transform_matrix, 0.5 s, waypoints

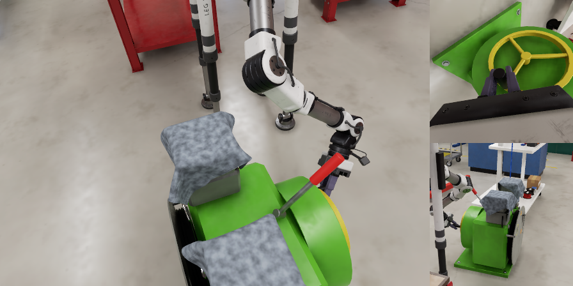R 690 61 268, 50 -50 -70, 83 6 55, 20. Camera 1166 -314 1159, -66 7 -75, 23 97 -11
matrix: 0.234 0.831 0.505 0.690 0.865 0.059 -0.499 0.061 -0.444 0.553 -0.705 0.268; gripper: 0.020

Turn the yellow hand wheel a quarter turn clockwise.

matrix: 0.222 0.846 0.485 0.685 0.867 0.057 -0.496 0.060 -0.447 0.531 -0.720 0.245; gripper: 0.012
